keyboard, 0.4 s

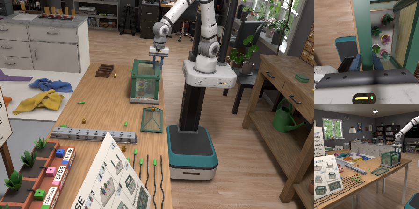R 47 559 1413, -1 100 0, -100 -1 -2, 32. Base. Camera 733, 4 50 86, 100 -8 0

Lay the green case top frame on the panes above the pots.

> r1 z11
